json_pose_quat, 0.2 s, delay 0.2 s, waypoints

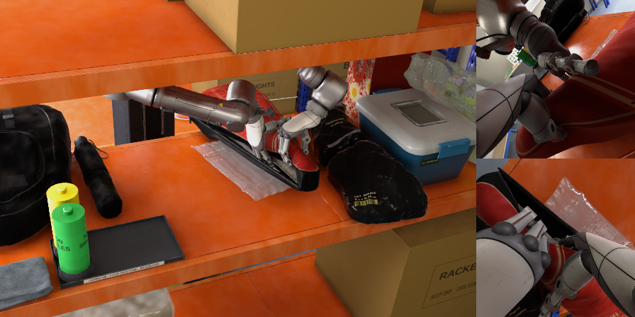R 660 -70 135, 15 92 -36, -6 -35 -93, 104, tips 9 -10 133, 26 135 123, 6 139 129, -14 129 126. L 736 -116 122, 15 -10 -98, 39 92 -3, 30, tips 12 -12 135, 26 -60 137, 8 -56 138, -12 -62 132. Base. Camera 1613 -1273 1064, -57 61 -55, 70 71 5
{"right": {"position": [0.660, -0.070, 0.135], "rotation": [0.566, -0.821, 0.067, -0.043], "gripper": 0.104, "thumb": [0.009, -0.010, 0.133], "index": [0.026, 0.135, 0.123], "middle": [0.006, 0.139, 0.129], "ring": [-0.014, 0.129, 0.126]}, "left": {"position": [0.736, -0.116, 0.122], "rotation": [0.082, 0.200, 0.976, -0.033], "gripper": 0.030, "thumb": [0.012, -0.012, 0.135], "index": [0.026, -0.060, 0.137], "middle": [0.008, -0.056, 0.138], "ring": [-0.012, -0.062, 0.132]}, "base": [0.000, 0.000, 0.000]}

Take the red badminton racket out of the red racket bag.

{"right": {"position": [0.659, -0.071, 0.134], "rotation": [0.565, -0.821, 0.069, -0.043], "thumb": [0.008, -0.010, 0.133], "index": [0.026, 0.133, 0.125], "middle": [0.006, 0.130, 0.134]}, "left": {"position": [0.737, -0.115, 0.123], "rotation": [0.080, 0.197, 0.976, -0.034], "gripper": 0.004, "thumb": [0.014, -0.032, 0.132], "index": [0.024, -0.051, 0.133], "middle": [0.006, -0.048, 0.133], "ring": [-0.012, -0.059, 0.130]}, "base": [0.000, 0.000, 0.001]}
